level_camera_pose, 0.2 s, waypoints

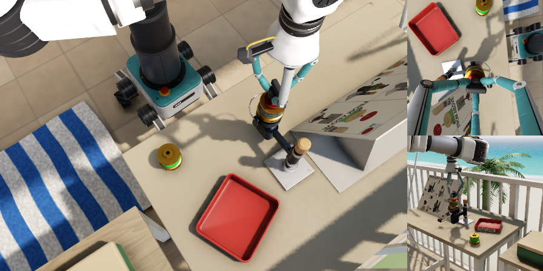R 119 579 322, 0 100 0, 12 0 99, 22, tips 0 -16 197, 15 10 198, -16 10 198. Camera 796, -4 93 37, 100 4 0
R530645330500600500512500599022t500500500i500500500m500500500

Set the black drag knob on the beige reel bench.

R532638332500600500512500599047t500535485i455474473m546471472
